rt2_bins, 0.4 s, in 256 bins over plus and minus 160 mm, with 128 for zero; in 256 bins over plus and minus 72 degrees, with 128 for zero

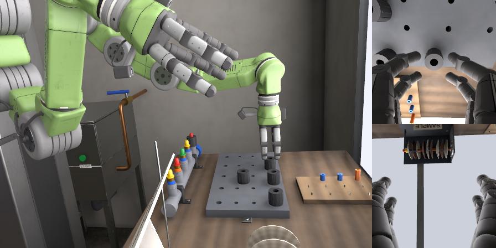R 568 -362 367, 82 0 -57, 0 100 0, 126, tips 18 -74 147, 18 74 147, -18 74 147, -18 -74 147. L 652 118 56, 0 0 -100, -1 100 0, 41, tips 18 29 147, 18 -28 147, -18 -29 147, -18 28 146. Base. Camera 613 -794 409, -22 94 -26, 97 20 -10

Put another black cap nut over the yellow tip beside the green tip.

0 128 128 128 128 128 128 0 128 128 128 128 128 128 128 128 128 128 128 128 128 128 112 128 128 128 233 128 118 128 128 138 128 128 138 128 128 119 128 128 128 128
